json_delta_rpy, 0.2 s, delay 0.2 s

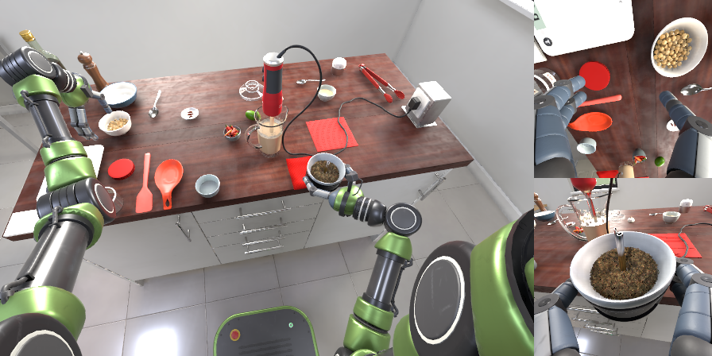R 480 -235 108, 93 19 -30, 21 -98 1, 98, tips 0 -57 145, 12 59 146, -12 58 146. L 752 430 152, 0 0 -100, 97 -24 0, 101, tips 0 60 145, 12 -58 146, -12 -58 147. Base. Head -9 56. Camera 104 -7 697, 55 -8 -83, -15 -99 0

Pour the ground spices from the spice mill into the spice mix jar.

{"right": {"position": {"x": 0.4, "y": -0.3, "z": -0.3}, "grip": 0.66}, "left": {"position": {"x": 0.4, "y": -0.3, "z": -0.2}}, "base": {"forward": -21.0, "left": 2.2, "turn_left": 3.6}}
